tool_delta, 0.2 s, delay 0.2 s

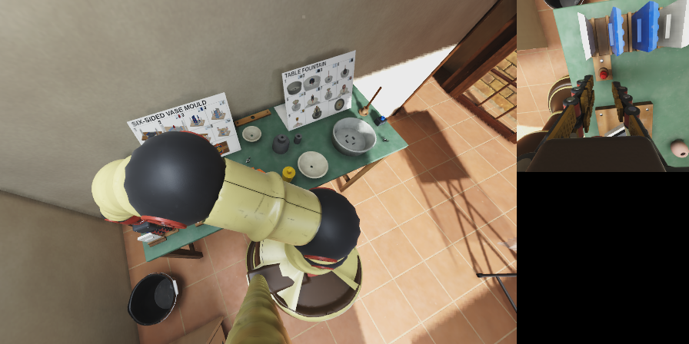R -370 793 133, 0 100 0, -33 0 94, 30. Camera 903, 1 91 42, 100 -1 0

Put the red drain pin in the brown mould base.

R500500531500501490500
